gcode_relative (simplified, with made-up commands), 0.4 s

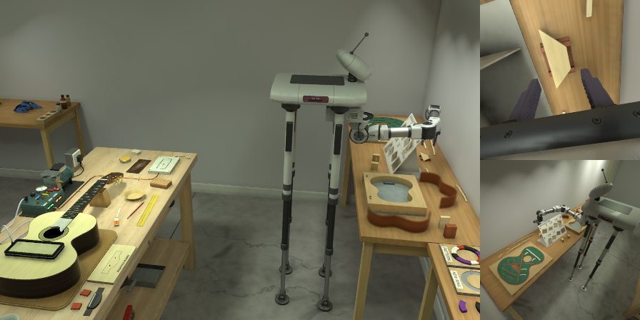R 705 329 108, 0 0 -100, 100 -1 0, 59. Base. Camera -15 -2491 1256, -16 89 -43, 99 17 -1

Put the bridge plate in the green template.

G91 G1 X-1.4 Y-1.4 Z-20.3 A0.1 B-0.1 C0.1 S58.8
